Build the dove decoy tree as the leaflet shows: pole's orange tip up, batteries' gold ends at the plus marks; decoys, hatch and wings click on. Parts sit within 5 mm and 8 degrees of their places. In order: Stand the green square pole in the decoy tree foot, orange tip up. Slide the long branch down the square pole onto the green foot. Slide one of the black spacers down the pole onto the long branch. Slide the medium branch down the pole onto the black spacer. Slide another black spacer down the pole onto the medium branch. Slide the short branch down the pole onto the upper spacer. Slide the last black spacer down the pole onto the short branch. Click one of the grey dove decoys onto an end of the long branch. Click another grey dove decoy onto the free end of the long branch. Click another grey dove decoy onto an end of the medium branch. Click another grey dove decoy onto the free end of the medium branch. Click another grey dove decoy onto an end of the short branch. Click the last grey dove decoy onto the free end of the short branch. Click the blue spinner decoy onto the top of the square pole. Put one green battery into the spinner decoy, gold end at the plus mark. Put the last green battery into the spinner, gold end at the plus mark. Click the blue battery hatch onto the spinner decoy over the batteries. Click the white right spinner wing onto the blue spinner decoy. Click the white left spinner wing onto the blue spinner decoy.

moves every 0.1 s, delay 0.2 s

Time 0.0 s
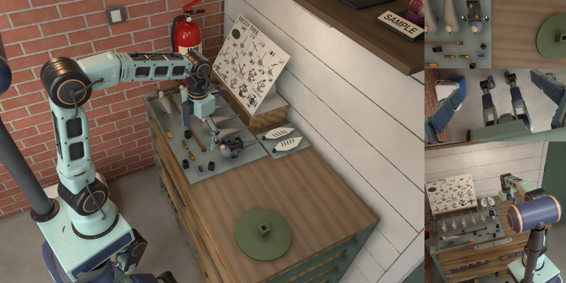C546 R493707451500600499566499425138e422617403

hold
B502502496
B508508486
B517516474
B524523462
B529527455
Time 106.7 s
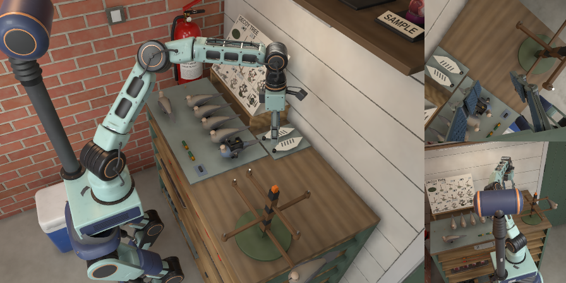C546 R555705459511599491478493403068e459640470

R473509545500509502500e481505520
R472510544499508502500e481506519
R472510542499508502500e481506517
R470510543500509502500e481507517
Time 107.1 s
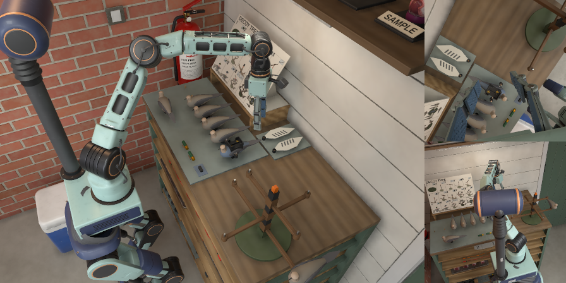C546 R542710482507599488464491407068e450643480

R469510541500509502500
R468511541500509502500
R467511539500508502500
R466512538500508502500
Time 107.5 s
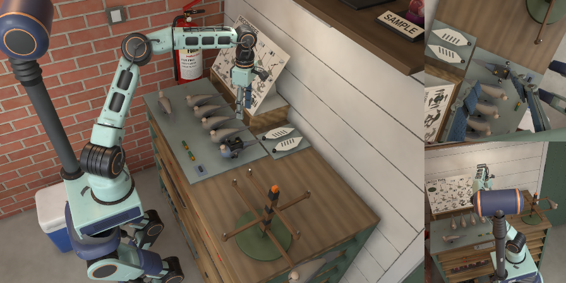C546 R531713498504599487453490412068e442646487

R464512538500508502500e480510514
R464512537500508502500
R463513536500509502500
R462513535500509502500
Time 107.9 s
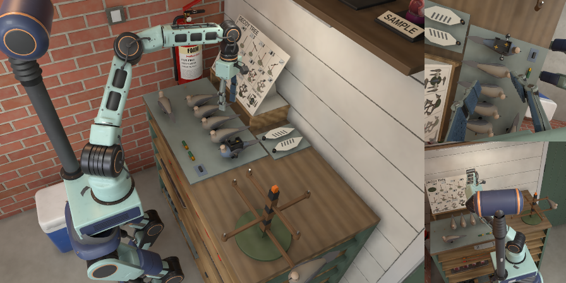C546 R513719517500599486441488420068e433649493

R461514533500508502500
R461514532500508502500e481510510
R460514531500509502500e480511510
R460514530500509502500e481509507
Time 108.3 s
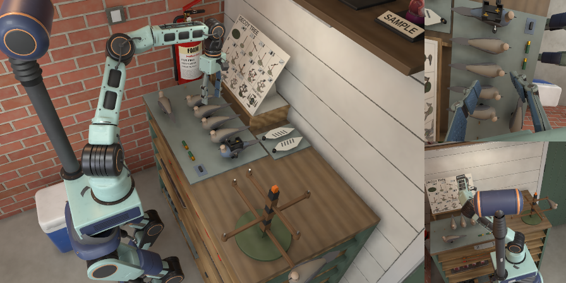C546 R496725532496599486432487428068e424653497

R458515529501509502500e481508506
R457515528501509502500e480508505
R457516526500509502500e480508505
R457517525500510503500e481508504
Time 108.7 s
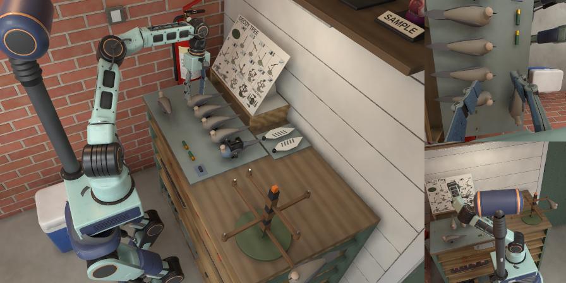C546 R480731543492599487424486437068e415657500

R456518524501511503500e480508503
R457519521501511502500e480508502
R466517515501510502500e484506501
R477515509501509502500e489505501
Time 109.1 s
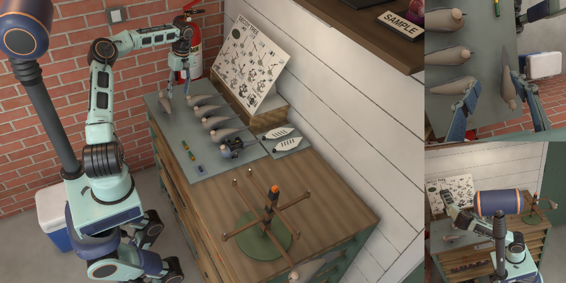C546 R461739554487599489415483450068e407661501

R490509504
hold
hold
R500499500
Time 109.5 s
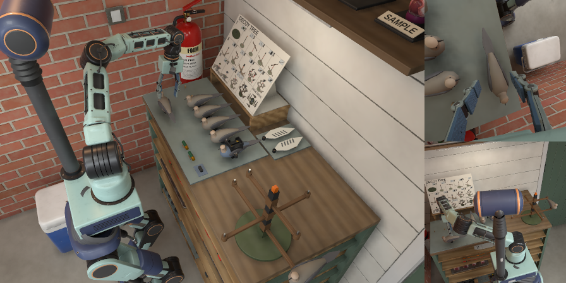C546 R453744558485598491411482458068e403663502

hold
hold
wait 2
R498510499
R496521499
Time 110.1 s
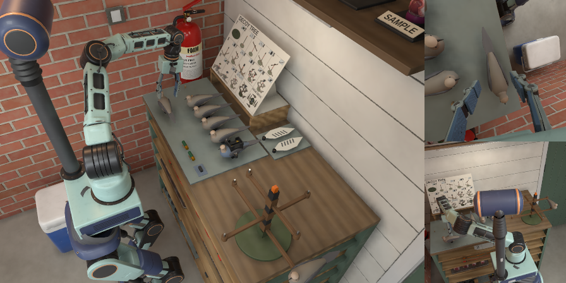C546 R453744558484598492411482458068e404662502

R494530498
R494533497
R495528498e494512505
R496518499e494510504
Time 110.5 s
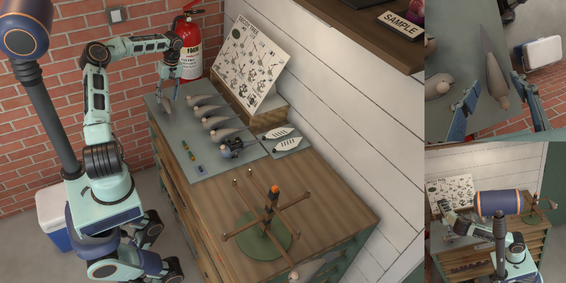C546 R451754557484598491411482458068e402666503

R498508499e498505503
R500502500
hold
R500500500500500500460
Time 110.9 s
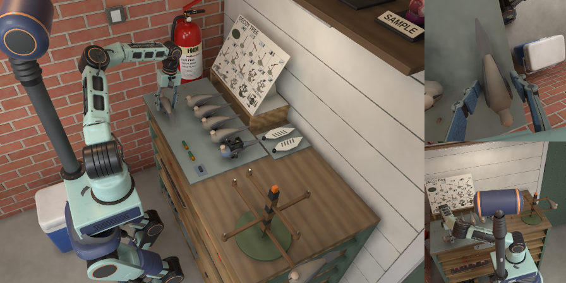C546 R450761557484598492411482458068e400668504

R500500499500500500460
R500500500500500500460
R500500500500500500460
R500500500499500500460
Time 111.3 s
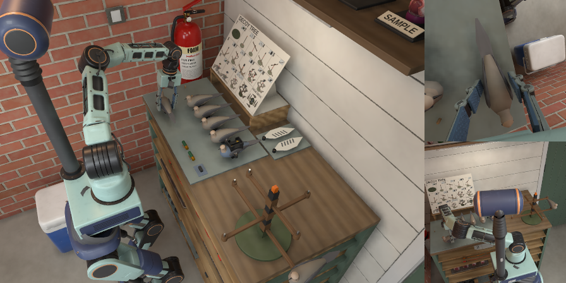C546 R450761557484598492411482458049e400668504

R500500500500500500490
R500500500500500500490
R500500500500500500490
hold
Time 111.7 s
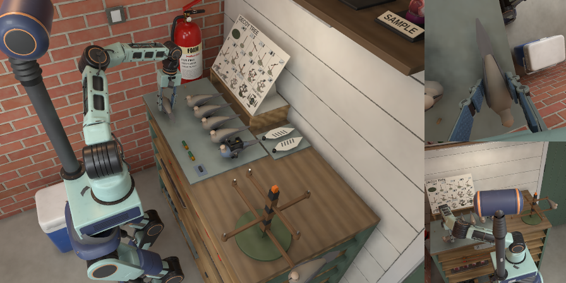C546 R450761557484598491411482458048e400668504

hold
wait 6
R501488499
R502476498500498500500
R505471492500493500500
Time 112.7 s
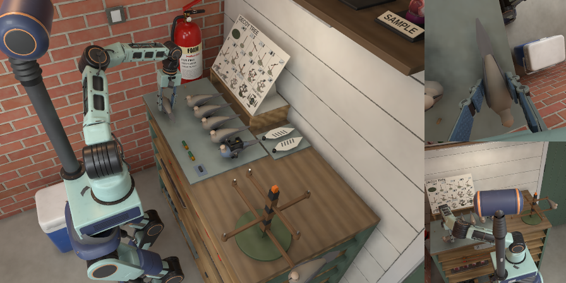C546 R450759556484598491411482458047e400667504

R511473485500488500500
R518476474500485500500
R524478465500483500500e503481489
R526481461500483500500
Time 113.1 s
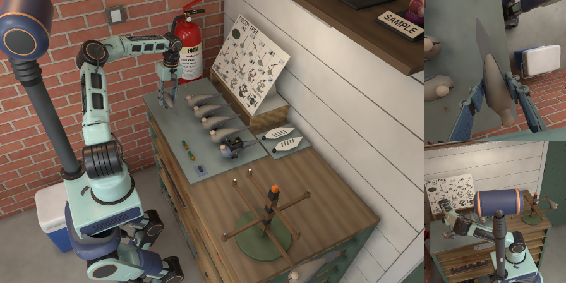C546 R455747550486598489419482444047e402659499

R527484460499483499500
R529486458499484499500
R529487459500485499500e508482487
R529489459500485500500e508484488
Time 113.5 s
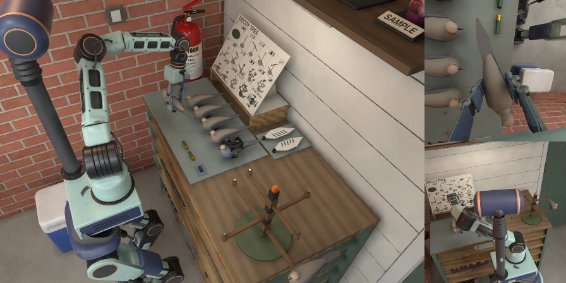C546 R467740532490598486436483426047e404650493

R528490458499485500500
R529491458499485499500
R529492458500485499500
R529493458500486499500e513485486
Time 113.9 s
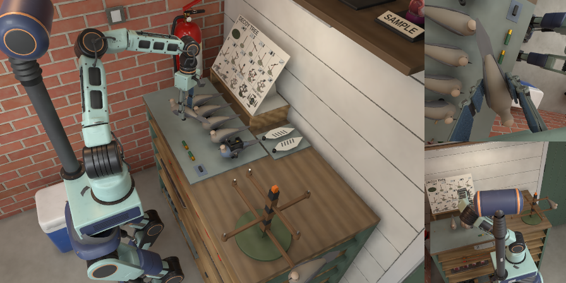C546 R479735513493599484454483413047e409642487

R529493458500485499500e514487486
R529494459500485500500e515487485
R529494458500486500500e517488485
R529495458500486500500e517488485
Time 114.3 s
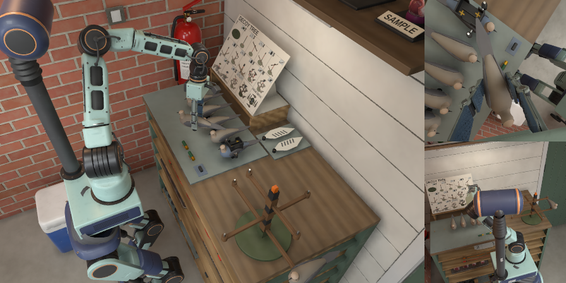C546 R492732494497599484475484404047e415635480

R528496459500485499500e518489484
R529497458500485499500e519490483
R529497458500485499500e520492484
R529498458500484500500e521492485
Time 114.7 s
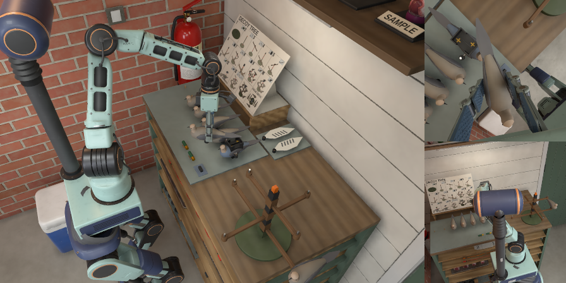C546 R505730476500599484497484401047e424630473

R529499458500484500500e522494485
R529501458500483499500e522495484
R529503458500483499500e523497484
R526505463500483500500e523499486
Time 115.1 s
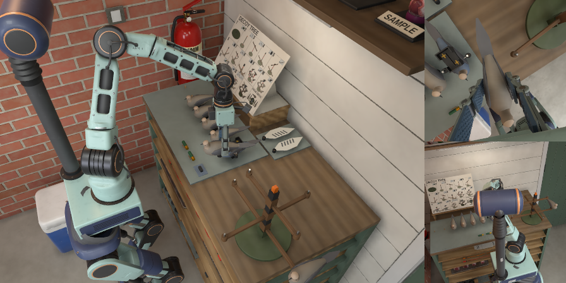C546 R518730457504599485522485404047e434627465

R522507469500483500500e521500488
R515509478500485499500e515500492
R508509489500490499500
R503505496500495500500
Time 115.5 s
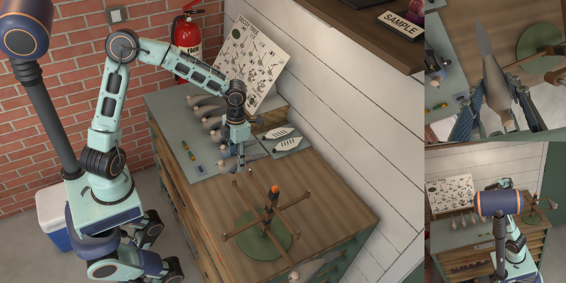C546 R527734443507599487545485412047e443627460

hold
hold
R499500501
R500502500
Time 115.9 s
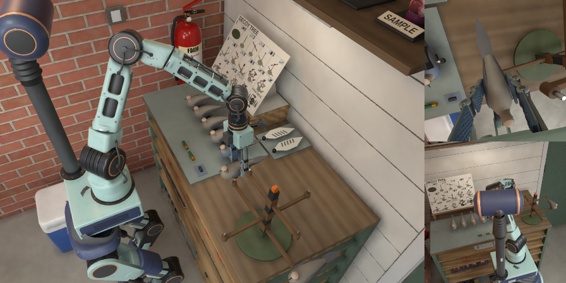C546 R528735441507599487549485414047e444627460

R500509500
R500516501499500500500
R499518501
R499518501498500499500
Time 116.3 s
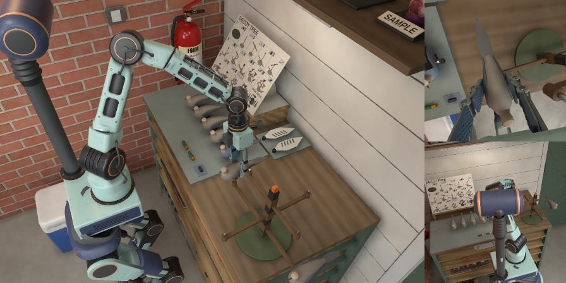C546 R528739442507599487549485414047e446629461

R497519503495500497500
R496520506492500496500
R496519505492500495500
R497518504493499496500
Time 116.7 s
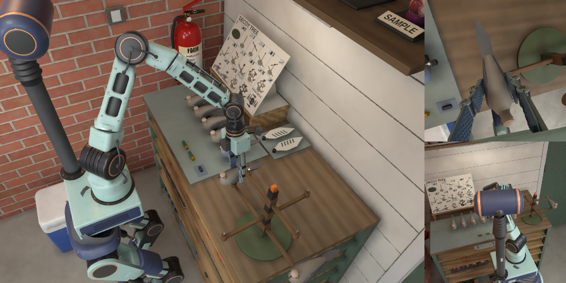C546 R527748443512597478548475416047e446632467

R498518502495500497500
R499519501497500498500
R499516499
R500512498
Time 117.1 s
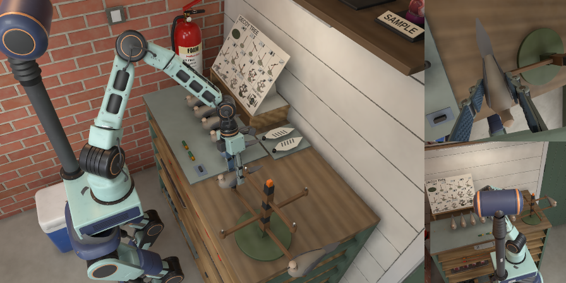C546 R526752445517594471547466419048e444636475

R500501497504500502500
R501490496507500504500e504490482
R502484495509501505500e507487476
R503481494510501506500e509487473
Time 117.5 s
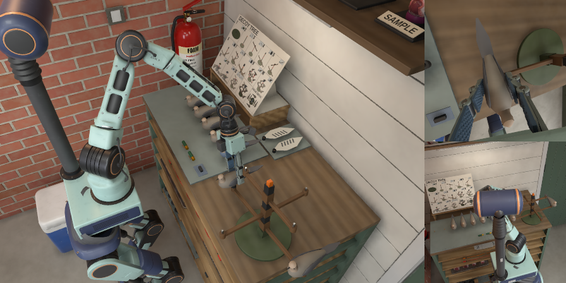C546 R526750444514596475548471417048e444634472

R503481494508500505500
R502484496505500503500
R501490499503500501500
hold
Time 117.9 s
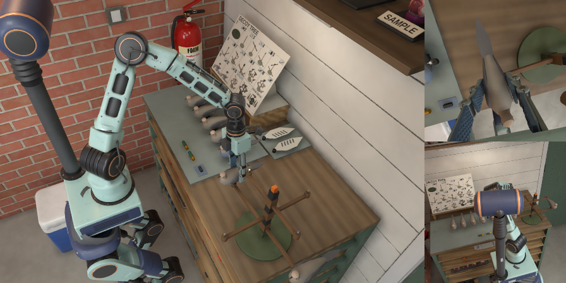C546 R527742442507599486549484414047e447630462

hold
R500500500
R500499500
R500494500
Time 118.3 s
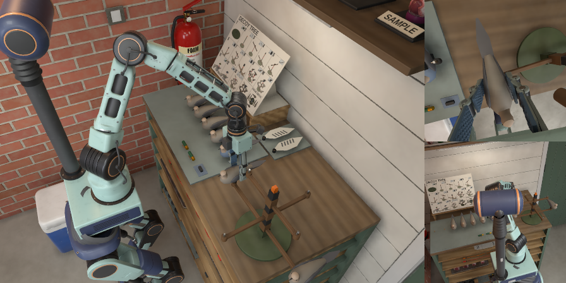C546 R527742442507599487549485414047e447629461

R500488500
R500486500
R500488500
R500493500
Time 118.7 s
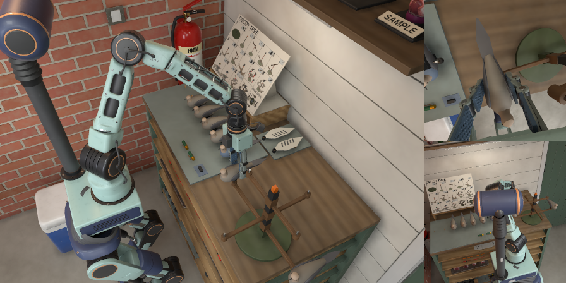C546 R527737442507599487549485414047e445628460

hold
hold
hold
R501507499499500500500
R502515499
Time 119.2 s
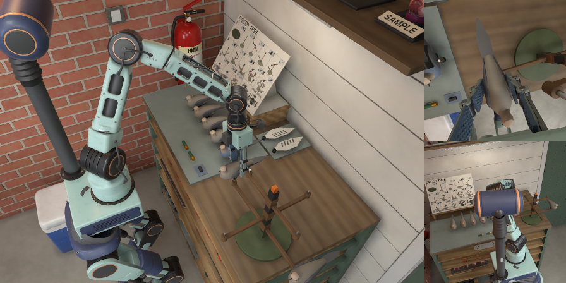C546 R527736442507599487549485414047e444627459

R501518501499500499500
R499518502498499498500
R497520504494499497500
R496521506491500495500e493512527
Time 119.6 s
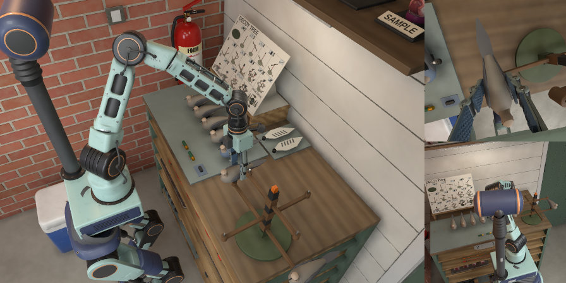C546 R528742442508599486549484415047e447630462

R497520504491500495500e493513528
R498518502493500496500e496513522
R499518501495500497500e500512517
R499520500497500498500e503512514
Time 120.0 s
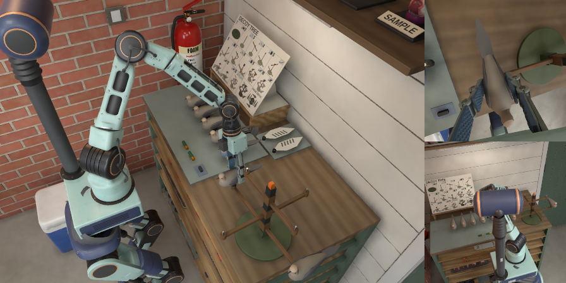C546 R526750444514596474548470418047e444635473

R500517499
R500513498
R500501496504500502500
R501489496506500504500
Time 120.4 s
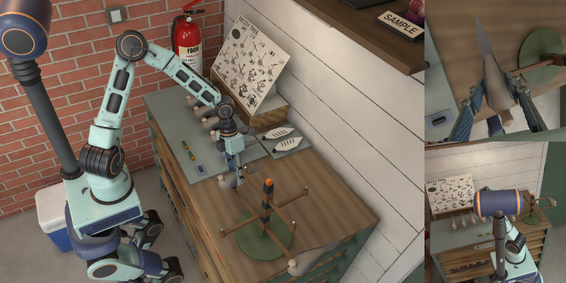C546 R526753445517594470547465419048e444637477

R502483494508500505500
R503480493510501505500
R503480494508501504500
R502483496505500503500
